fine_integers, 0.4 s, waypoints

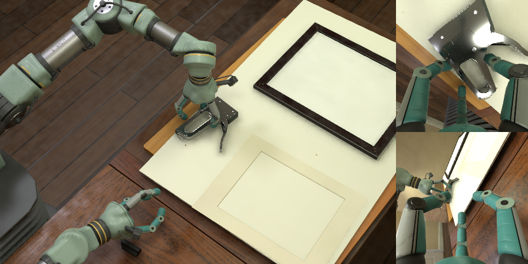R 492 291 83, 18 96 -23, -4 -22 -97, 46, tips 0 -31 146, 27 15 147, -27 15 147. L 391 603 43, 0 0 -100, 99 -16 0, 68, tips 0 53 147, 22 -15 148, -40 -24 147. Camera 1055 -199 1394, -38 45 -81, 78 63 -1
49235,29135,8263,-17925,1682,-1313,4603,0,-3117,14633,2686,1532,14654,-2687,1535,14655,39071,60319,4311,23911,20373,10,6845,0,5283,14675,2235,-1543,14781,-4026,-2365,14657

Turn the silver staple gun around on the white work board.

49232,29132,8265,-17926,1682,-1312,4625,0,-3151,14686,2703,1527,14703,-2705,1527,14703,39091,60319,4285,23909,20376,6,5209,0,5220,14675,1382,-821,14663,-4056,-2327,14659
